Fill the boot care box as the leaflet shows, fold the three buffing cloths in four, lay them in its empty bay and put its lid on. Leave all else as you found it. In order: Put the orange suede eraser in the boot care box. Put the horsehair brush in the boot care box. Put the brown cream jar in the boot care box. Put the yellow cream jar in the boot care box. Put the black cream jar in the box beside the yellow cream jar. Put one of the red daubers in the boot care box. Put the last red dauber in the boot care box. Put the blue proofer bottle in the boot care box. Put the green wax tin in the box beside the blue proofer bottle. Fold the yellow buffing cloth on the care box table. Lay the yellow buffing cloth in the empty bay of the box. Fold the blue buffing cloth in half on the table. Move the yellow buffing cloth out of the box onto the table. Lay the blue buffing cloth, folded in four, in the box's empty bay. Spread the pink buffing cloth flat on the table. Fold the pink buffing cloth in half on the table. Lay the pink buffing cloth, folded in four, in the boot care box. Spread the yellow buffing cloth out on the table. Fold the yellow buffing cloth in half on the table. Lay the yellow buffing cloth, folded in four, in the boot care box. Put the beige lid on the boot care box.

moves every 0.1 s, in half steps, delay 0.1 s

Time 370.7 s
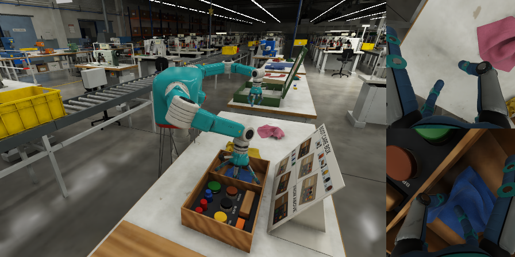C526 R546643426492598484545517588020t500483623i597500608m500517624r409500613e490558410 L614615599500600499589499455040t500527624i596500609m500473623r404500609e571558658

Rr497500498
hold
R498496500r496500497
R498490502r496500496
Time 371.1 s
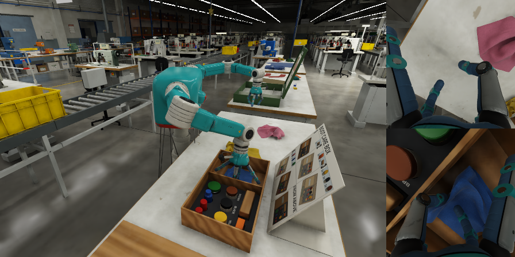C526 R546643426492598484545517588020t500483623i597500608m500517624r407500612e490558410 L614615599500600499589499455040t500527624i596500609m500473623r404500609e571558658

R498486502500498500500
R500480502
R500478500r497500497
R500476502
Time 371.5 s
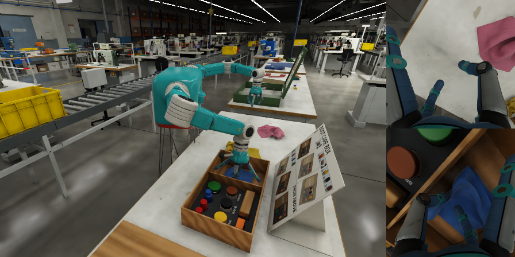C526 R546639426492598484544517588020t500483623i597500608m500517624r407500612e489556411 L614615599500600499589499455040t500527624i596500609m500473623r404500609e571558658

R499478504t500496500m500504499r497500497
R499476504502500500500t500495500m500505499
R499474504504500499500m500505500
R499470508506500497500
